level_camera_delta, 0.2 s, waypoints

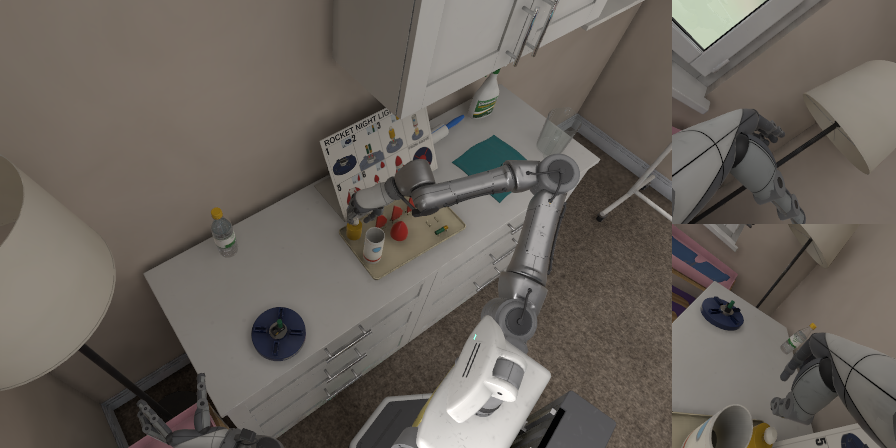R 89 1141 775, -20 98 9, -97 -18 -19, 16, tips 15 28 134, 16 73 135, 7 47 80, -11 44 71. L -318 1014 254, -49 -5 87, 87 3 49, 104, tips 9 10 133, 25 -112 135, 7 -113 135, -11 -113 131. Base. Camera 1333, 2 83 56, 100 -2 0

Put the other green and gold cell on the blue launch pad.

R610530550471537498499t500501500i500500500m500500500r500500498 L500500500500500500500 B500501500
